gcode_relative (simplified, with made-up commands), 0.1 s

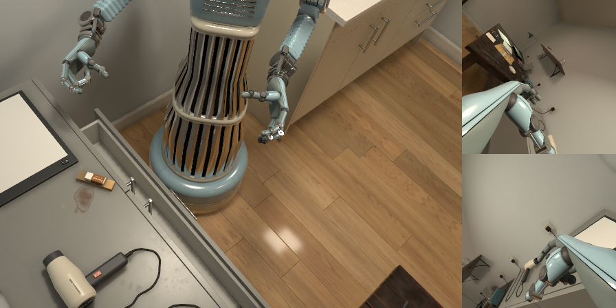R 291 -367 669, 62 78 -6, 79 -62 0, 43, tips 16 41 129, 16 131 127, 7 69 82, -9 63 72, -21 61 63. L 378 106 737, 45 -89 12, -89 -44 10, 108, tips 16 -23 126, 25 -155 127, 7 -155 127, -11 -156 122, -28 -156 103. Camera 1135 -75 1709, -53 10 -84, -5 99 16

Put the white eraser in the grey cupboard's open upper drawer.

T1 G91 G1 X16.1 Y0.0 Z-11.6 A-3.1 B1.4 C2.0 S35.4
T1 M100 (index) 0.0 -3.6 -0.1
